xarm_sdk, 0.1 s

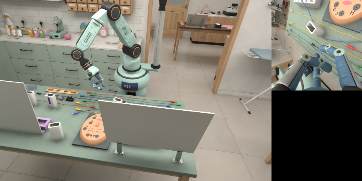R 384 -134 167, 12 63 -77, -15 -75 -64, 26, tips 0 29 102, 15 9 147, -15 9 147. Base. Camera 1316 172 755, -84 -8 -54, -12 99 4
arm.set_servo_cartesian([384.2, -133.8, 166.5, -140.1, 0.0, -11.2])
arm.set_gripper_position(157)
arm.move_thumb(0.0, 28.6, 102.1)
arm.move_index(14.7, 8.9, 146.5)
arm.move_middle(-15.5, 8.6, 146.6)
base.move(0.0, 0.0, 0.0)

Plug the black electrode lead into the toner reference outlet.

arm.set_servo_cartesian([384.3, -133.7, 166.5, -140.1, 0.0, -11.2])
arm.set_gripper_position(156)
arm.move_middle(-15.9, 8.1, 146.1)
base.move(-23.0, 28.9, 0.0)
